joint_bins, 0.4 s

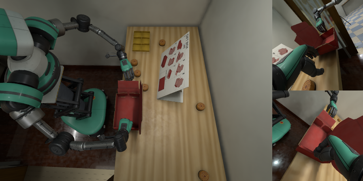R joints 42 37 -13 78 77 -99 -75, 521 -290 858, 1 0 -100, 8 100 0, 0, tips 14 39 125, 21 47 125, 4 48 124, -13 47 122, -28 49 109. L joints 59 50 -69 92 121 -36 -65, 527 68 850, 14 -42 -90, -28 85 -44, 52, tips 15 -13 124, 21 -81 125, 4 -80 126, -12 -81 122, -28 -83 109. Torso joints 240. Base. Camera 622 -431 1758, -3 40 -92, 100 -1 -3

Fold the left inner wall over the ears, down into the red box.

128 128 128 128 128 128 128 0 128 128 128 128 128 128 128 128 128 128 128 128 128 128 128 129 122 131 123 132 120 123 139 128 128 128 128 128 128 128 128 128 128 128 128 128 128 128 128 128 128 128
